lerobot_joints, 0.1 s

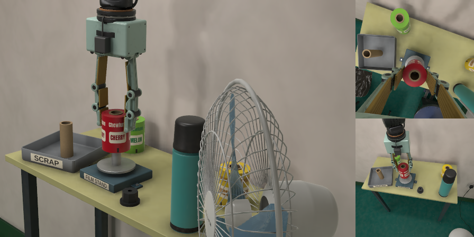R joints -33 61 84 0 36 -157, 780 493 158, -1 0 -100, 18 -98 0, 68. Torso joints 225. Camera -95 -478 590, 71 63 -31, 67 -74 3
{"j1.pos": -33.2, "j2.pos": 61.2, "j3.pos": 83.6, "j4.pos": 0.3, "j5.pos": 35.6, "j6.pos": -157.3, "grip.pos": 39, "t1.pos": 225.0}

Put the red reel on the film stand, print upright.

{"j1.pos": -33.2, "j2.pos": 62.7, "j3.pos": 83.4, "j4.pos": 0.3, "j5.pos": 33.9, "j6.pos": -157.4, "grip.pos": 36, "t1.pos": 225.1}
